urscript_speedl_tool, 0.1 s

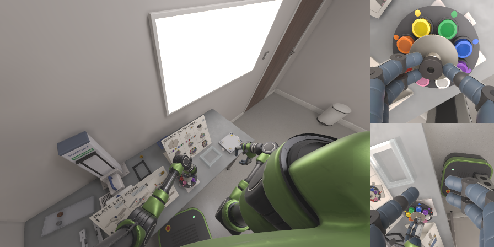R 347 751 342, -15 99 2, 48 9 -87, 32, tips 0 -25 146, 12 24 146, -12 24 146. L 21 932 292, -11 99 2, 98 11 -18, 24, tips 0 21 146, 12 -20 147, -12 -20 147. Base. Camera 1823, 0 77 64, 100 0 0

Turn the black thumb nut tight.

speedl(in_tool([0.000, 0.000, 0.000, 0.00, 0.00, 0.00]), a=5) # right
rq_move(189) # right
set_thumb([0.000, 0.000, 0.000]) # right
set_index([0.000, 0.000, 0.000]) # right
set_middle([0.000, 0.000, 0.000]) # right
speedl(in_tool([0.000, 0.000, 0.000, 0.00, 0.00, 0.00]), a=5) # left
rq_move(239) # left
set_thumb([0.000, 0.029, 0.001]) # left
set_index([0.000, 0.009, 0.001]) # left
set_middle([0.000, -0.039, 0.001]) # left
set_base([0.000, 0.000, 0.00])
